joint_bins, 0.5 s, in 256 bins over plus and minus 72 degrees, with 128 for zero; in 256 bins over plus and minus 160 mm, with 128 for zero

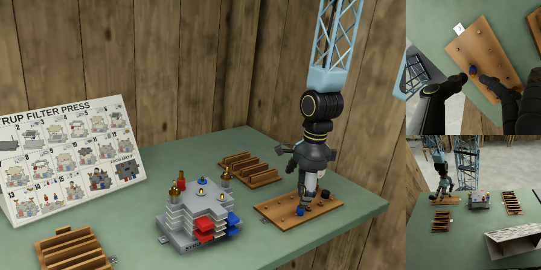R joints -10 71 0 109 -2 0 28, 579 86 929, 0 -1 -100, 96 -28 0, 24, tips 0 -25 176, 30 122 159, 0 22 178, -30 125 157. Torso joints 904. Base. Camera -208 553 1481, 90 -18 -40, -17 -98 6

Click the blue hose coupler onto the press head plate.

128 131 128 125 128 127 128 23 128 132 128 128 128 128 128 125 128 128 128 128 128 128 128 128
